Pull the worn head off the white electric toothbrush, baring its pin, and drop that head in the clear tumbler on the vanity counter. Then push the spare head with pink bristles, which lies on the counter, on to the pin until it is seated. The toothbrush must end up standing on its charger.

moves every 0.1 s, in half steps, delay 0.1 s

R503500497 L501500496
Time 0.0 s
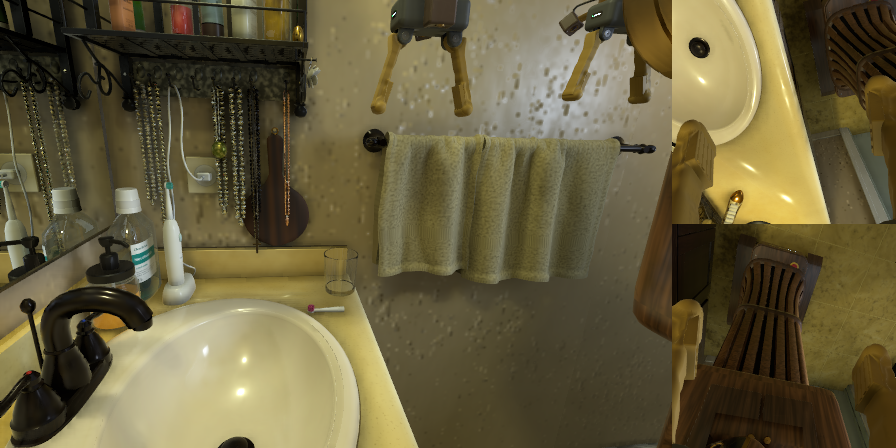C516 R604490390500600500599500512100e678427375 L529498369501600498599500512100e580404324

R501502496 L499502496
R499514496e490532514 L499512496e488524533
R499530496e490548514 L501528497e488542533
R501546496e490566514 L501546497e488558533
R501560496e490574516 L501560497e487566536
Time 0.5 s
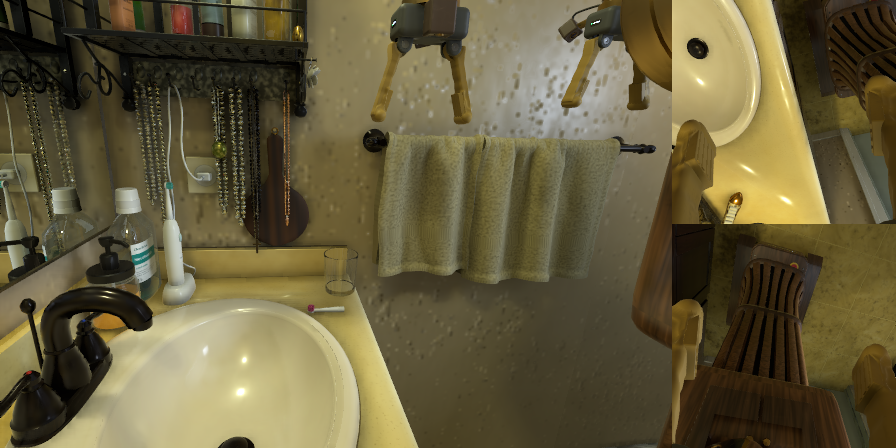C516 R604493390500600500599500512100e678429375 L529501369501600498599499512100e580406325

R501564496e491578518 L501564496e485568539
R499562496e490576516 L501560496e487566536
R499556496e490574514 L499554496e488566533
R501554496e492574513 L499554496e490566533
R501554496e492574513 L499554496e490566533
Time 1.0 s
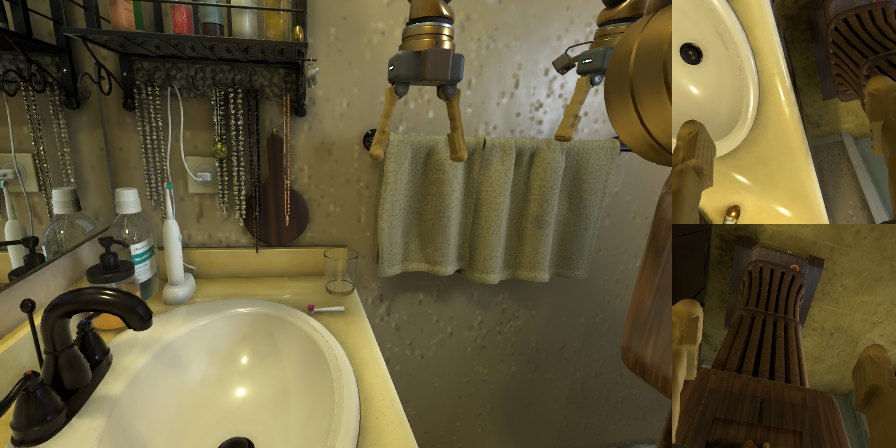C516 R604505390500600500599500512100e678441376 L529513369501600498599499512100e579418325

R501554496e492574513 L501554496e490566533
R501554496e492572513 L501554496e490566533
R501552496e492572513 L501552496e490564533
R501548496e491570511 L501548496e491564530
R499536498e492564509 L499536498e494562525
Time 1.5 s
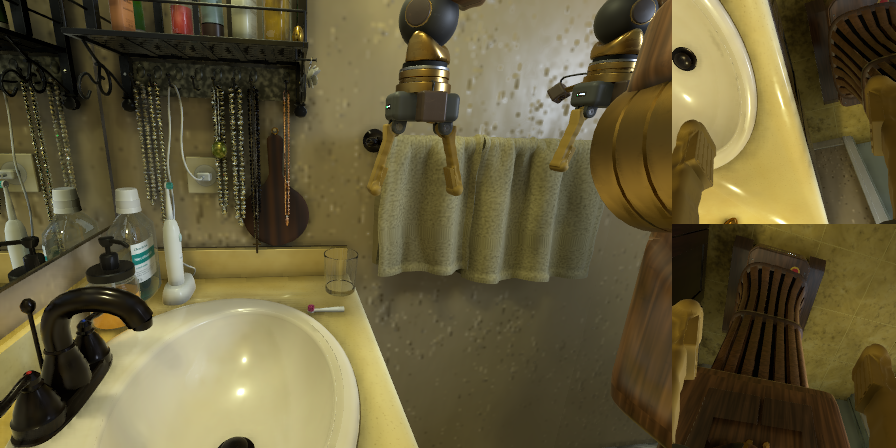C516 R604518390500600500599500512100e678452376 L529525369501600498599499512100e579429326

R499522498e490548509 L499520498e494544525
Re491532511 Le492528528
R501500496
L501500496
hold
hold
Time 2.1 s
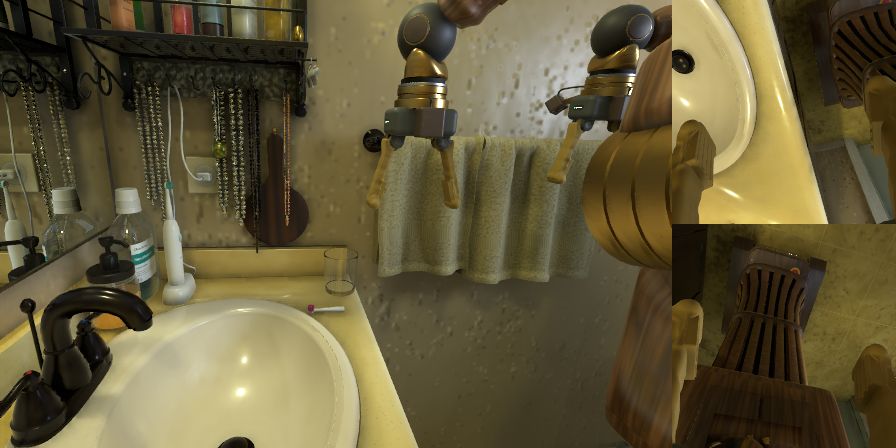C516 R604521390500600500599500512100e678458375 L529529369501600498599500512100e580436325

hold
R494506500505496503500 L486502502505496503500
R487512504509494508497 L471504507511492507495
R480522509515488514500 L450508514516486511500
R473528515519486519497 L435512521521482514492
R468536519524482522500 L416514527527476518500
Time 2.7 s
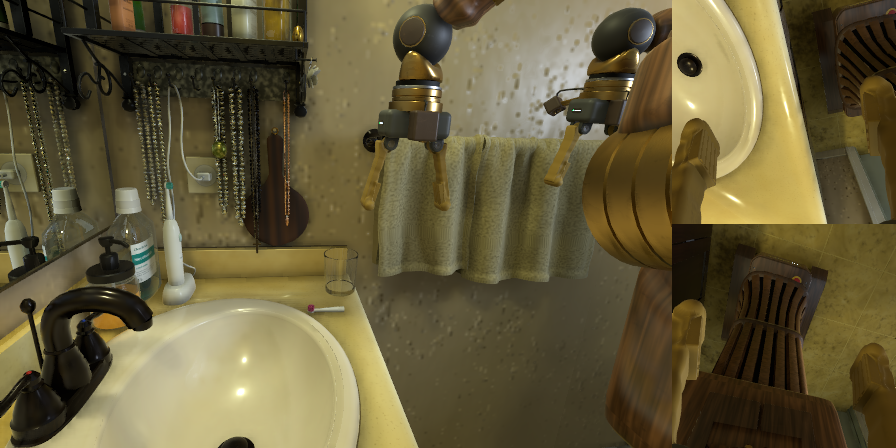C516 R602523391497600504599502515097e679459376 L525530371498600502599502516095e578436325

R463542523527478525500 L404516534532474521495
R459544524530476528500 L395516534535472522500
R458544524531476530495 L394516535535470524496e429512546
R457544523531476530500 L392516536535470524500e422514545
R457544523530474528497 L392516536536470526495
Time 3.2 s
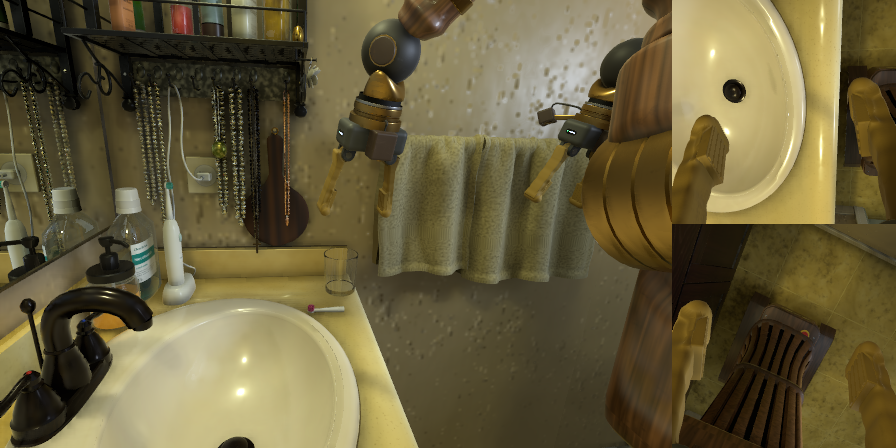C516 R595532397478595521594515531089e681461378 L506534378483596521593509534081e566434328

R457544523530474528500 L390516536538470525500
R457544523531474530497 L391516534538468525495
R458544520531476530500 L390514532537468524500
R458544520531476530500 L392514531535468524495
R458544518530474528500 L391514534535470524500
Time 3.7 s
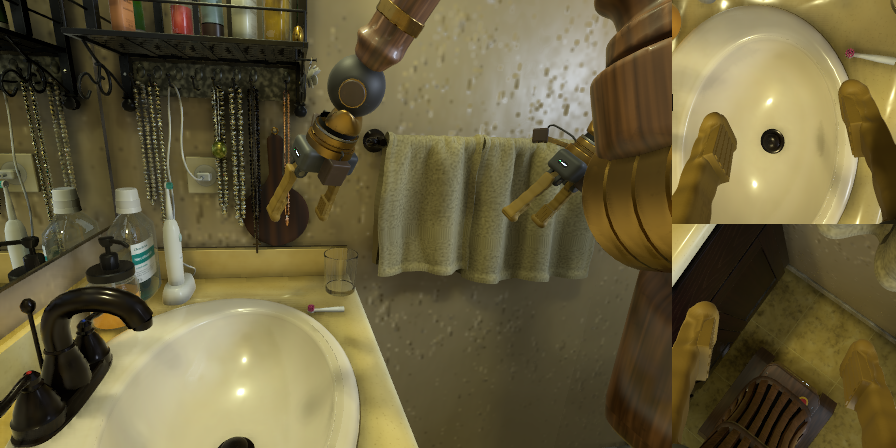C516 R586541402454582534582524552083e681467381 L484537386461584538582512556071e544435326

R456544521530474528495 L393514533536470526496
R458544520531474530500 L391514534538470525500
R458544520531476530497 L392514531538470525495e378586521
R458542520531476530500 L393512533537470524500e394592535
R458542520533476529497 L395512534536470526495
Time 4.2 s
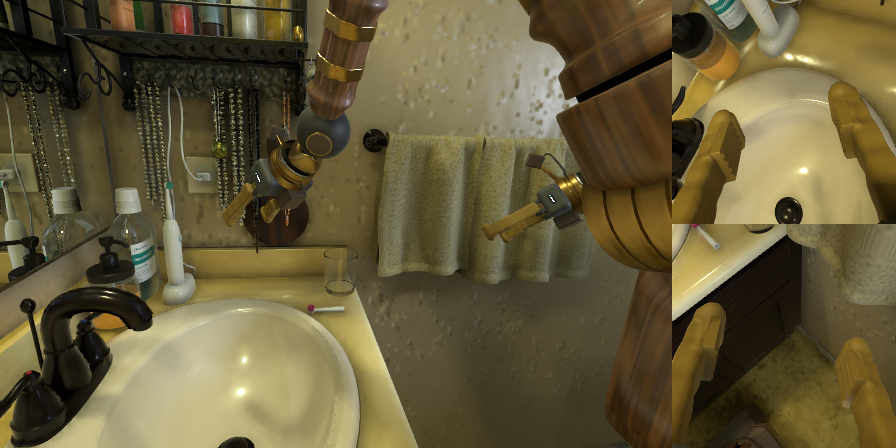C516 R578549407435565539568526569075e683485390 L464541393441567545567509573059e516446321

R458542520533476529500 L400512541535474529500
R460542519533476529500 L406512548534480533496
R460542519531476530500 L414512558531484538500
R460540519531474530495 L422512563529488543496
R461542521531474530500 L429510567525490544500
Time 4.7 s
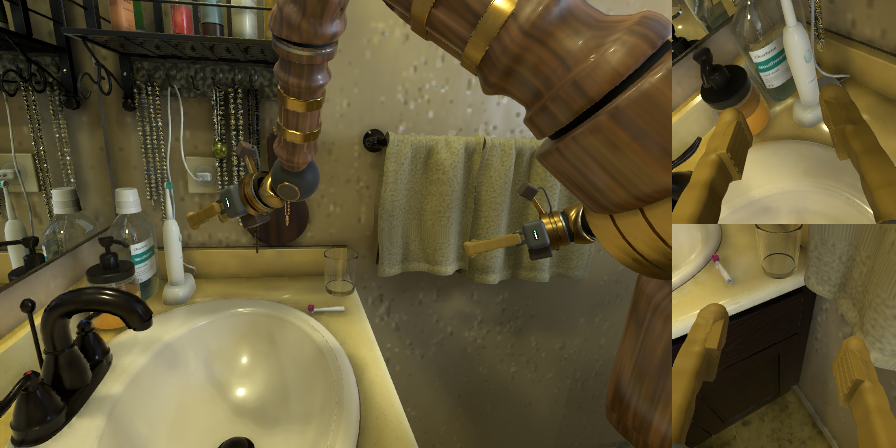C516 R568559412416538537547521586072e686513393 L441544403421540546551501586048e500463328

R463542521533476529497 L437510565524492542497
R464540518533476529500 L445508558521494537500
R466538518530478526500 L457508548519496532500
R474536517526482523500 L469504535514498523500
R480532515521486518500 L480502523509500516500
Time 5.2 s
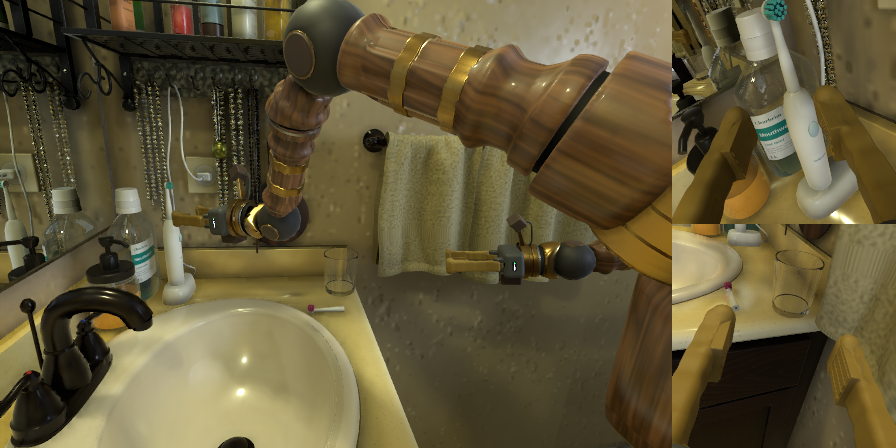C516 R559568416404513526527509596064e685546385 L428547417411508544544501590041e499483345

R486524509515490514500 L490498514506500511500
R491514505512492511497
L500496500
R497500499
hold
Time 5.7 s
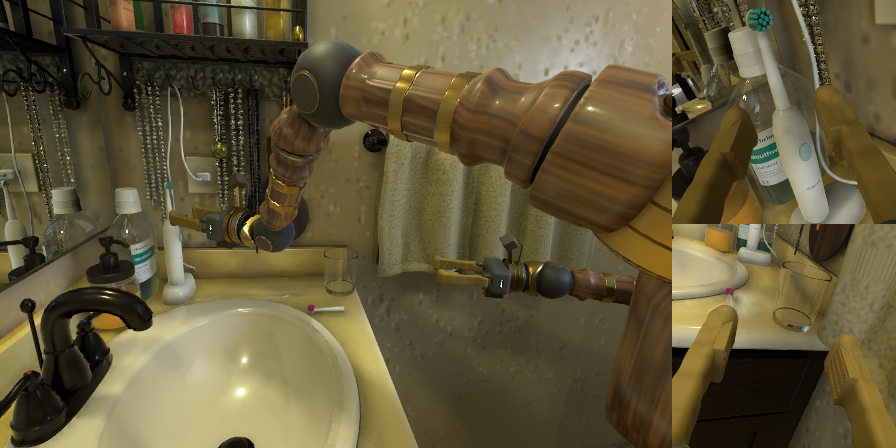C516 R556573419402501519519500598061e677565372 L425548420410500544544500590041e500490349

hold
hold
hold
R501494496
hold
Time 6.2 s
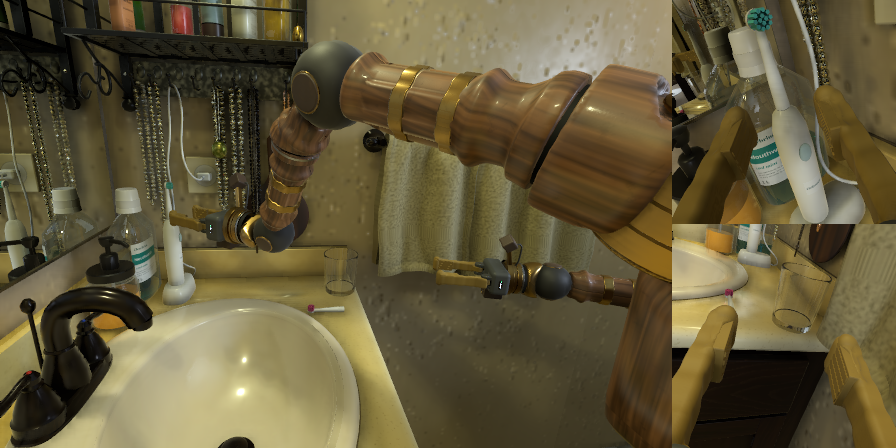C516 R556573419402500519519500598061e677566371 L425548420410499544544500590041e500490349

hold
hold
hold
hold
L502494493
R503494495 L501494491
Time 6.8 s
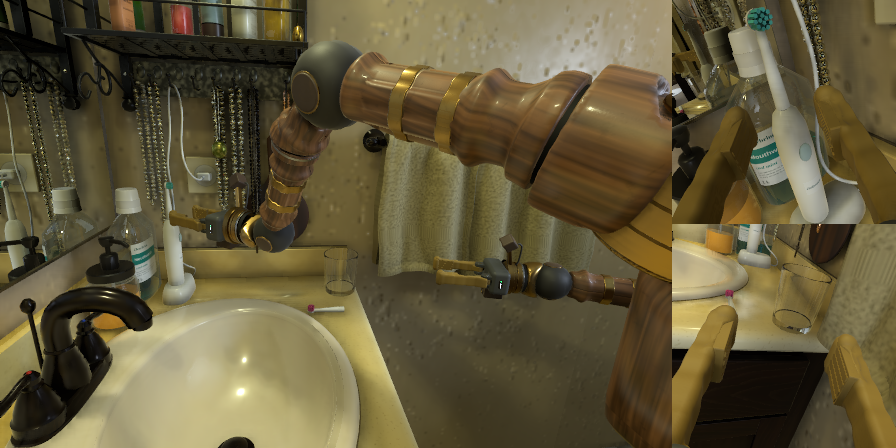C516 R556573419402500519519500598061e677565371 L425548420410499544544500590041e500490349

L501494491
hold
hold
L484494501500500500494
L467492509500500500488
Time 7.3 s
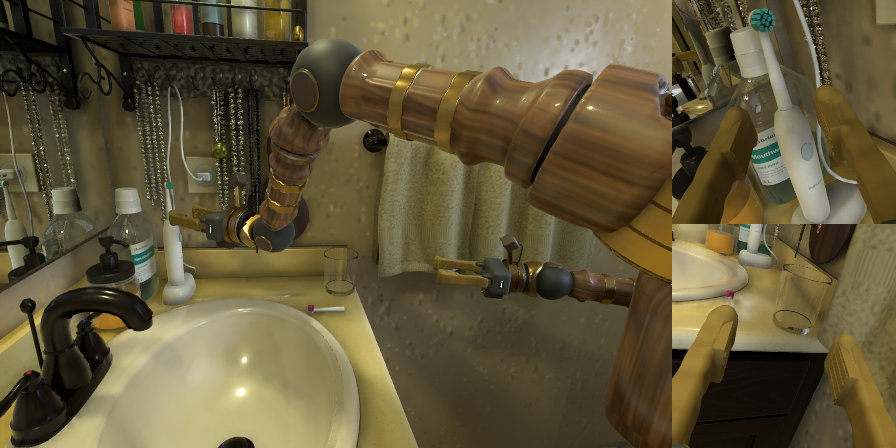C516 R556573418402500519519500598061e677565371 L425547420410499544544500590041e500489349

L454492513
L452492514499500498500
L463492508
L475492502
L489494497
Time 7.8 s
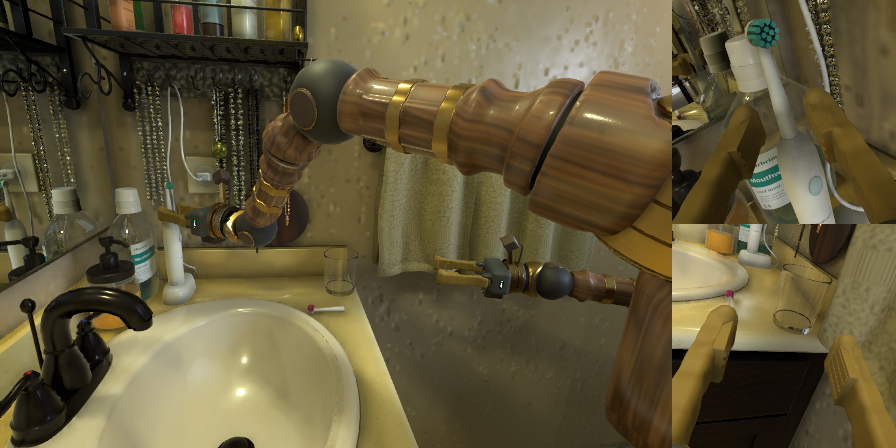C516 R556573419402500519519500598061e677565371 L416547423410500544544500590029e499494350

hold
hold
L500496494500500500471
hold
hold
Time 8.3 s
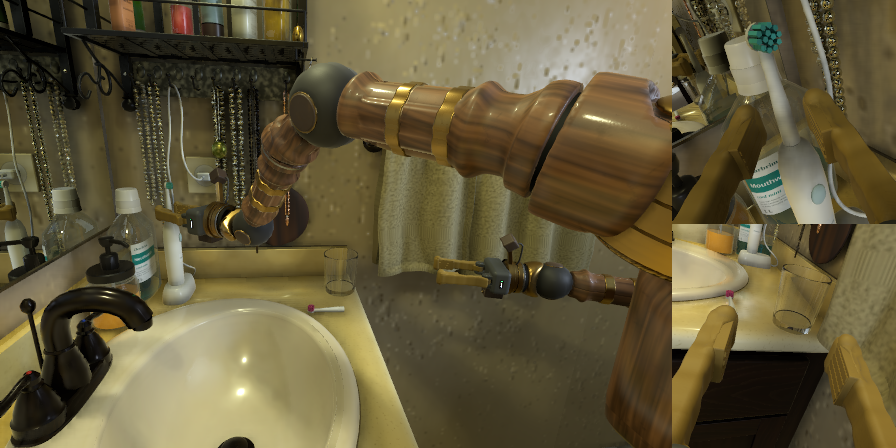C516 R556573419402500519519500598061e677565371 L415547424410501544544500590022e499495350

hold
hold
hold
hold
hold
hold
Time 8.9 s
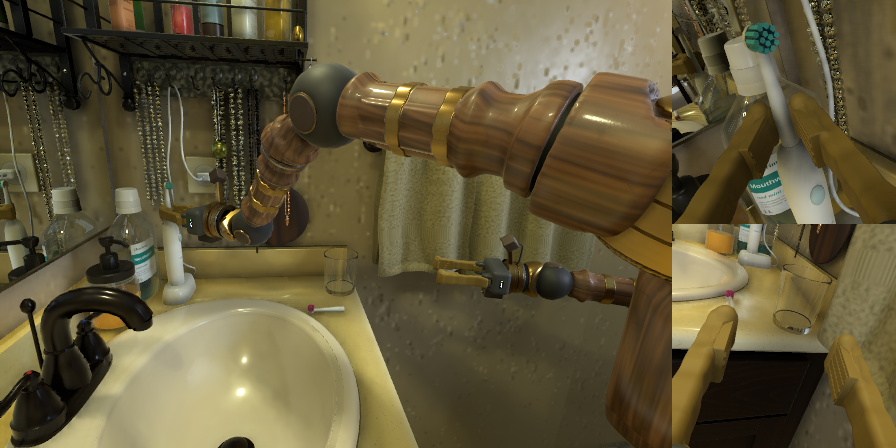C516 R556573419402500519519500598061e677565371 L415547424410501544544500590009e499495350

hold
L503496495
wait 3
L502484493
L502472493
L506452492
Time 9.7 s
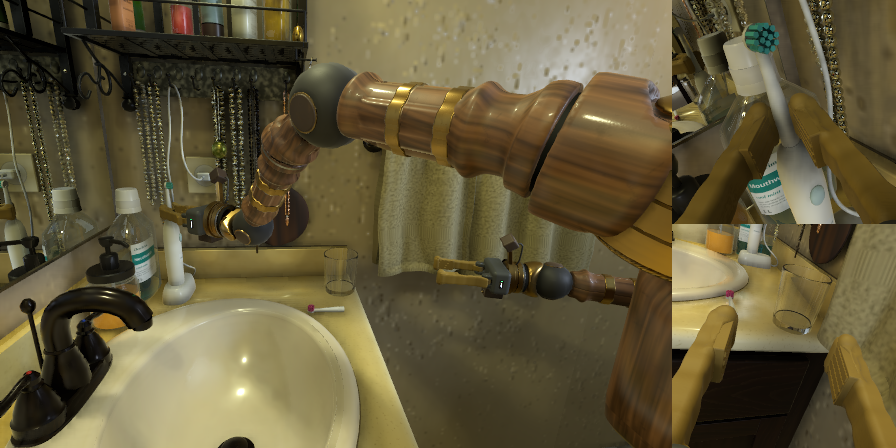C516 R556573419402500519519500598061e677565371 L415546424410501544544500590009e499495350

L516440492
L544444492501504502500
L577458492501506502500e516462503
L608472490501510502500
L628482487501512502500
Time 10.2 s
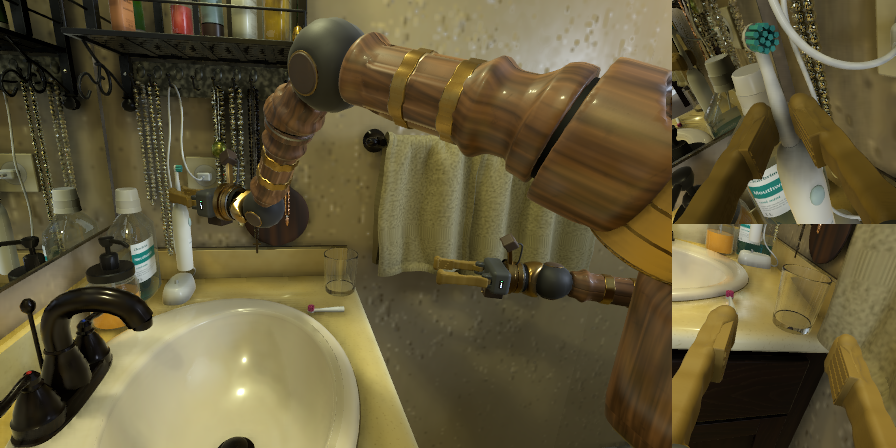C516 R556573419402500519519500598061e677565371 L423537424411501546546500589009e500485347

L639486486501512502500
L640490486501512502500
L641490487501512502500
L641492487500514500500
L643490487500514500500e539482529
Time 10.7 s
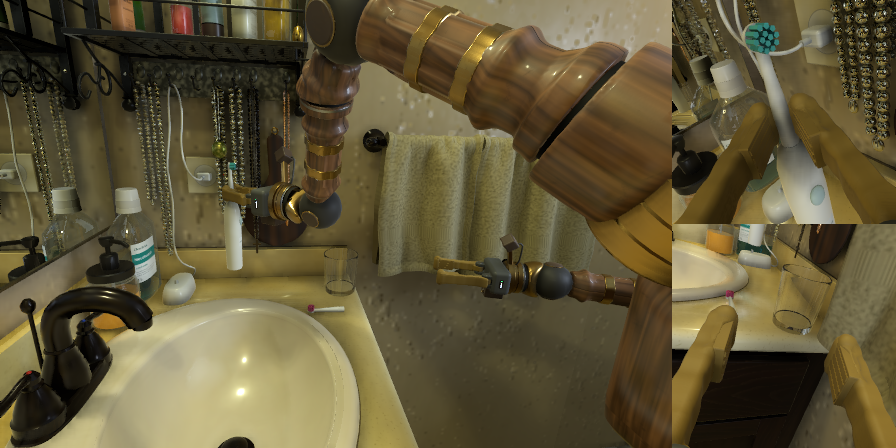C516 R556573419402500519519500598061e677565371 L451535422416500554554500584009e504473345

L643492487500514500500e540488533
L643492487501512502500e544492538
L642492489501514502500e548496543
L643492487501514502500
L643492487501514502500
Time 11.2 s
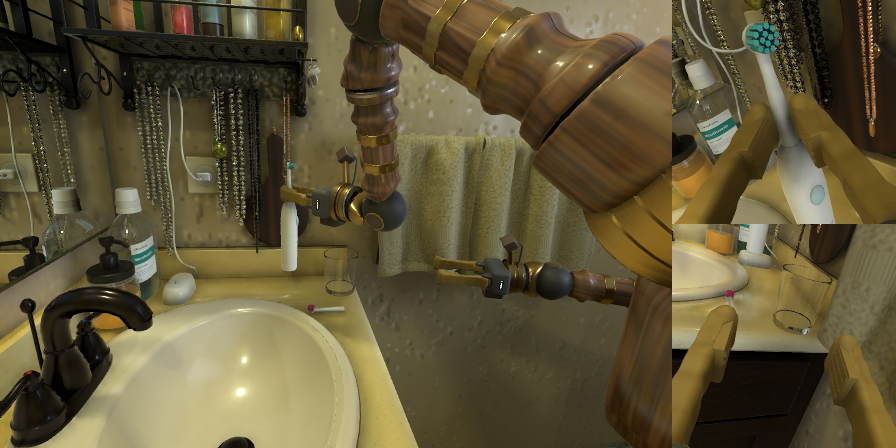C516 R556573419402500519519500598061e677565371 L480534420421501562562500579009e512467347

L642496489500514500500
L640504496500518500500
L633526509500526500500
L629546521500534500500
L626562530500540500500
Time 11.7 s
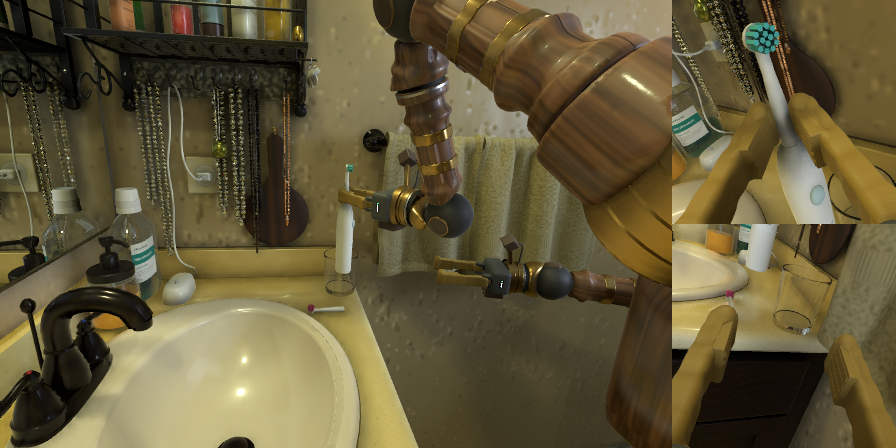C516 R556573418402500519519500598061e677565371 L509535419430501572572500570009e522465354

L624566531500542500500e552568567
L620556520500534500500e553564560
L617542504500524500500e555556552
L607526492
L592516485
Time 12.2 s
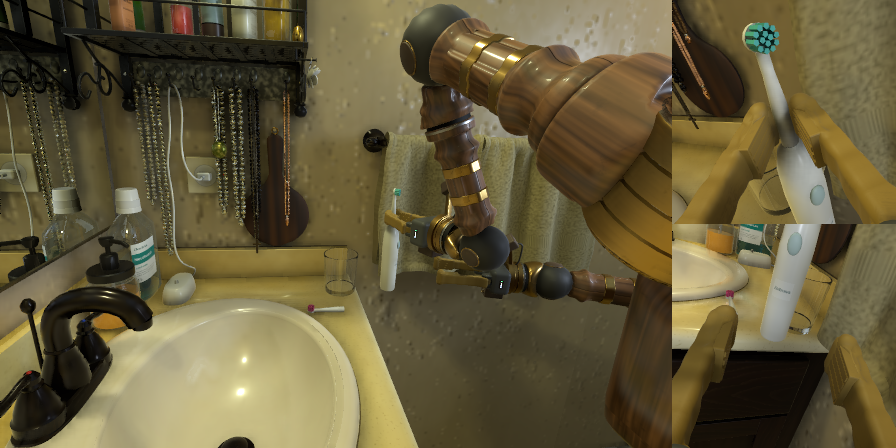C516 R556573419402500519519500598061e677565371 L533547424449501586586500551009e533475366

L569508486
L548504486
L527502491
L513500494
hold
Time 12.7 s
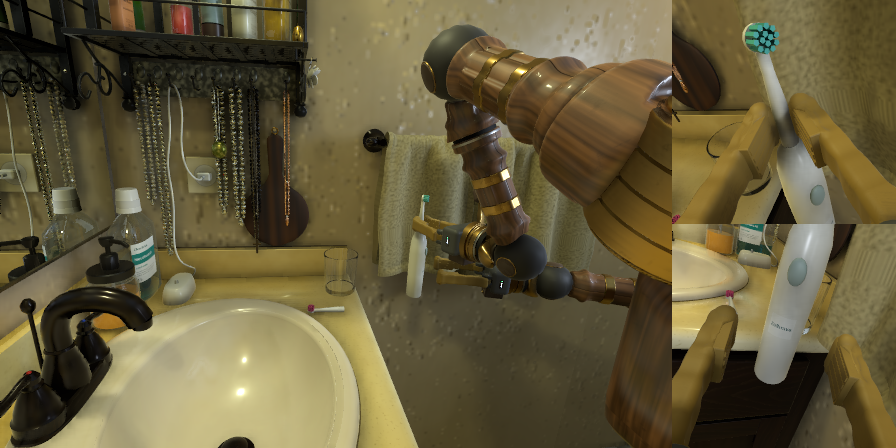C516 R556573419402500519519500598061e677565371 L545549422450501587587500550009e542479371

hold
R485496501
R470496504500500500495
R454494507
R446496509500502500492
R449496510501502502500
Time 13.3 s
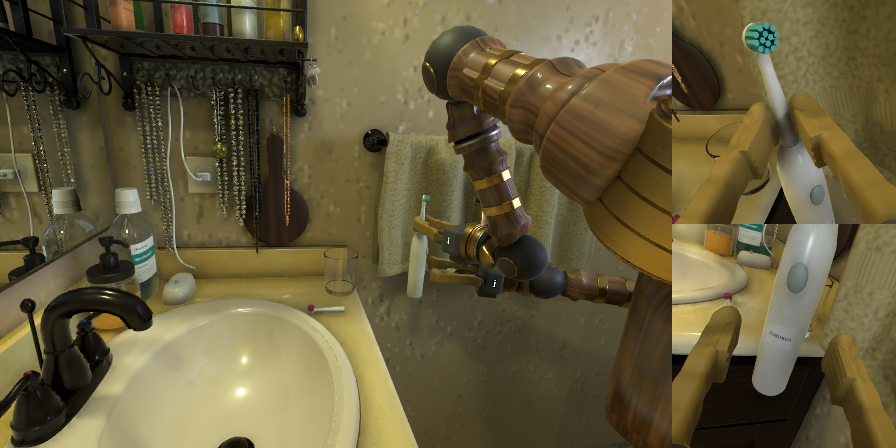C516 R552573420402500519519500598056e673565371 L546549422450501587587500550009e542479371

R453496509
R466496505
R480496502
R492496501
hold
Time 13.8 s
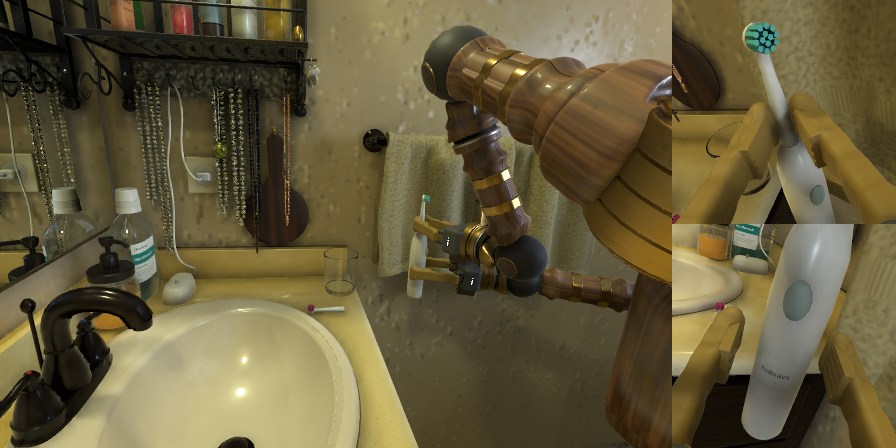C516 R543573422402499519519500598052e662564370 L546549422450501587587500550009e542479371

hold
hold
R503496497500500500460
R503496495500500500460
R503496495500500500460
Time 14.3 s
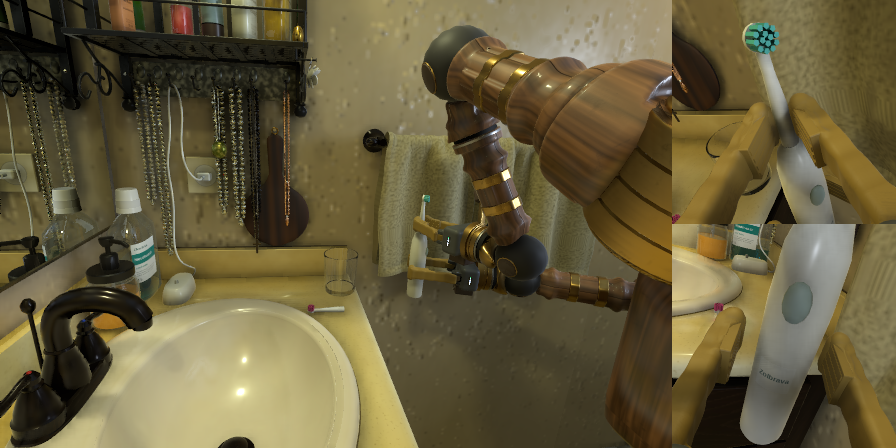C516 R542573422402499519519500598045e661564370 L546549422450501587587500550009e542479371

R503494495502500499462
hold
hold
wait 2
L501492497
L501482497
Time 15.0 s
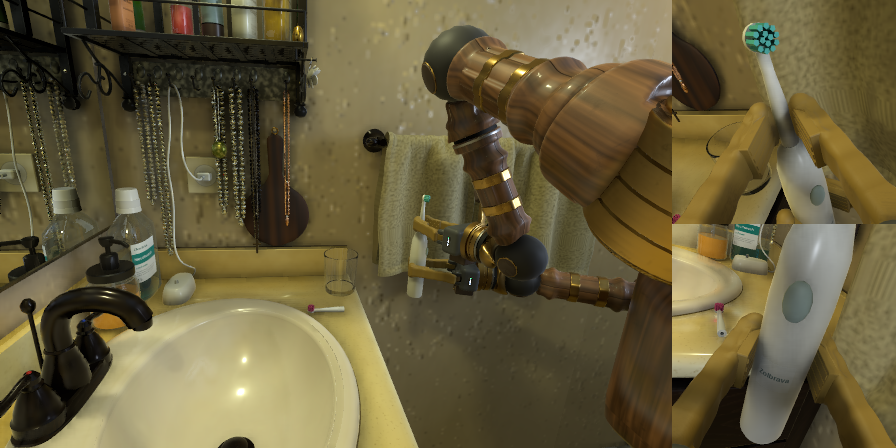C516 R542573422402499519519500598025e661564370 L546549422450501587587500550009e542479371

R501496497 L501474497
L501468497
L501460497
L503454497
L503452497
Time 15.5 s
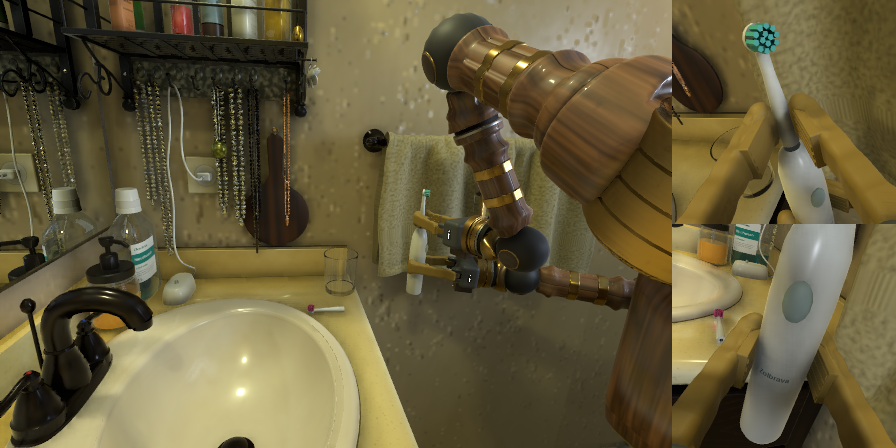C516 R542572422402498519519500598025e661564370 L545545422450501586587501550009e541475369

L499458496
R503494497 L488468496495500497500
L472484497490500495500
L447518498482498489500
L422550500474498483500
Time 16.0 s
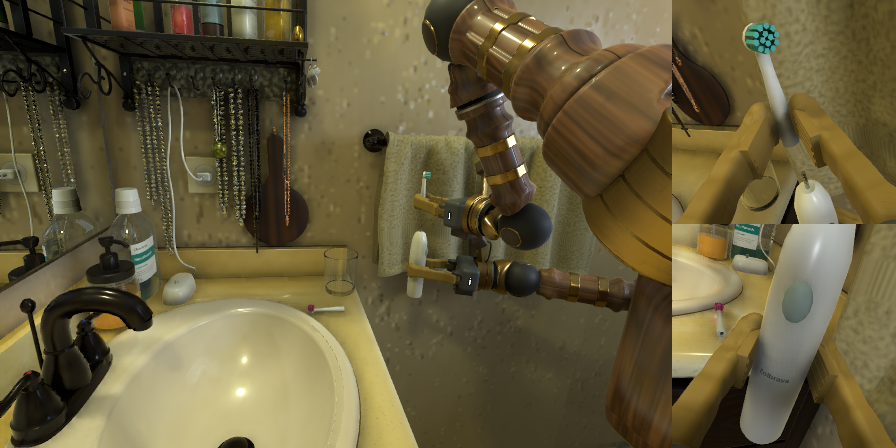C516 R542573422402499519519500598025e661564370 L544537422450503587587500550009e539467364

L405572500468498479500e415516473
L399582499465498478500e412522470
L400582503466500480500
L404576515468500481500
L412564533474500485500
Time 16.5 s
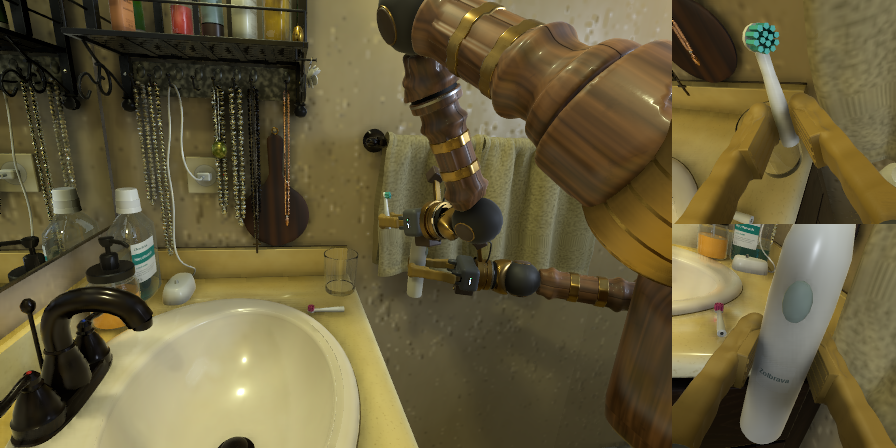C516 R542573422402499519519500598025e661564370 L526550423451527583586500551009e523468357

L419552548482498489500
L434540555
L445530552492500496500
L461522540
L473514528
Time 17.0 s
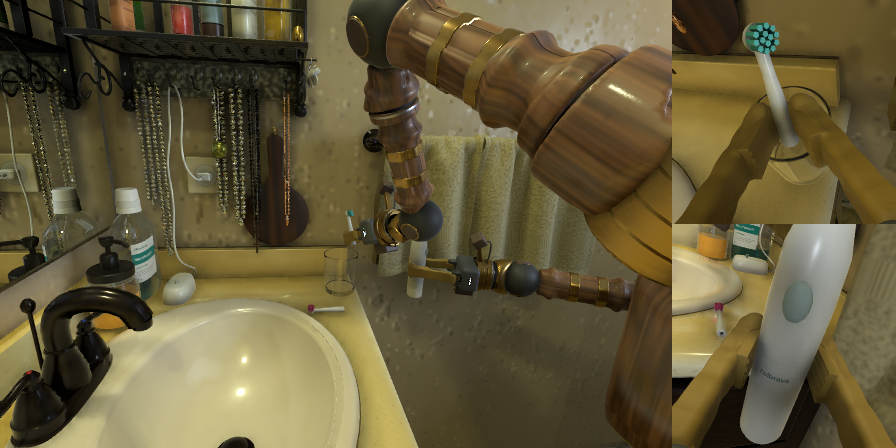C516 R542573422402499519519500598025e661564370 L510562433453541578586500552009e515472355

L486508515
hold
hold
hold
hold
